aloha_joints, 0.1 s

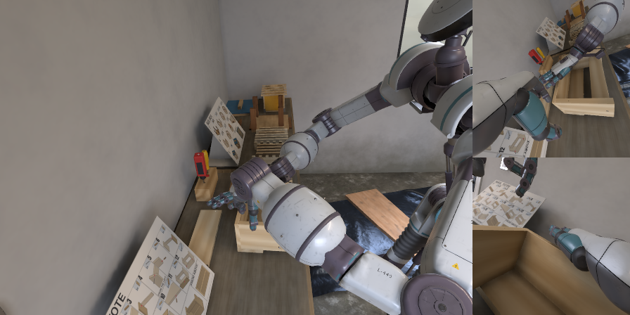R joints 55 38 -70 107 1 -42 71, 702 25 910, 37 32 -87, 85 26 46, 35, tips 72 128 92, 38 178 119, 6 189 126. L joints 59 51 -42 108 79 -73 -18, 647 196 1056, 0 1 -100, -49 87 1, 41, tips 21 -16 153, 22 -101 155, 8 -54 93. Torso joints 544. Base. Camera 536 945 1704, 14 -86 -49, -99 -11 -9
[1.023, 0.888, -0.729, 1.888, 1.380, -1.275, -0.318, 0.35, 0.021, -0.016, 0.153, 0.022, -0.101, 0.155, 0.008, -0.054, 0.093, 0.965, 0.657, -1.222, 1.869, 0.014, -0.735, 1.245, 0.30, 0.072, 0.128, 0.092, 0.038, 0.178, 0.119, 0.006, 0.189, 0.126, 0.544, 0.000, 0.000, 0.000]

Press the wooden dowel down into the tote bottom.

[1.027, 0.887, -0.728, 1.886, 1.381, -1.277, -0.319, 0.35, 0.022, -0.016, 0.153, 0.022, -0.101, 0.155, 0.009, -0.054, 0.093, 0.943, 0.648, -1.213, 1.847, -0.017, -0.711, 1.258, 0.29, 0.073, 0.128, 0.092, 0.038, 0.178, 0.119, 0.007, 0.189, 0.126, 0.544, 0.000, 0.000, 0.000]
